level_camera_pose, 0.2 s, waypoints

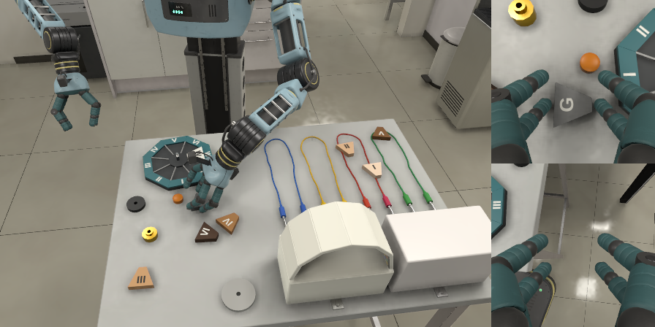R -459 676 825, 14 83 -55, -97 0 -23, 52, tips 19 -34 131, 19 34 131, -19 34 131, -19 -34 131. L -135 758 630, -59 79 -13, -22 0 98, 51, tips 19 34 131, 19 -34 131, -19 -34 131, -19 34 131. Base. Camera 786, -1 71 70, 100 1 0
R385669456514583445403500477052t500500500i500500500m500500500r500500500 L466690407441579487478500598051t500500500i500500500m500500500r500500500 B500500500

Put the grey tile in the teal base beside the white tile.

Ri500501500 L466690407441579487478500598040t500494499i500511498m500510498r500489498
